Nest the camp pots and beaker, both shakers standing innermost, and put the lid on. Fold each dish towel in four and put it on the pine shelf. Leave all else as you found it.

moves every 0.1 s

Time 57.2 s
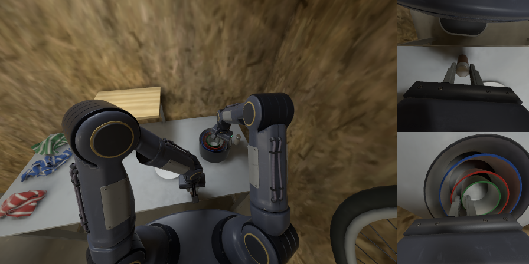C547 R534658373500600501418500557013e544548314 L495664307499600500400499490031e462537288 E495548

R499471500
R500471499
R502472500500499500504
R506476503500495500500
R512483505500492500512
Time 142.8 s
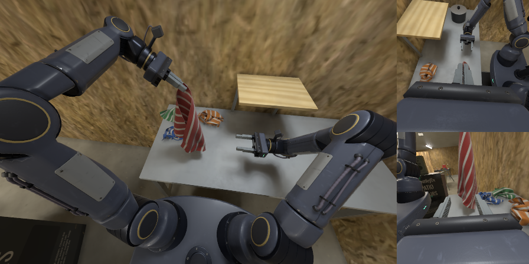C551 R547627339401500512512500599059e599557298 L490565354576564491488501401002e433530282 E508552

hold
hold
hold
hold
hold
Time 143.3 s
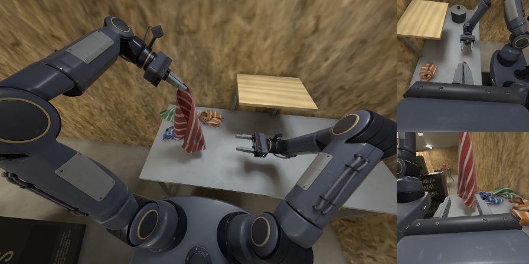C551 R547627339401500512512500599059e599557298 L490565354576564491488501401002e433530282 E508552

hold
hold
hold
hold
hold
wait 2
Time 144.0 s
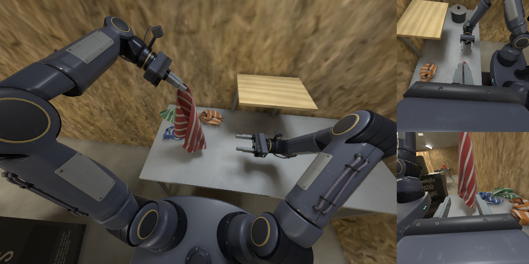C551 R547627339401500512512500599059e599557298 L490565354576564491488501401002e433530282 E508552

Le494503503
Le490504504
Le488505504
hold
Le490504504
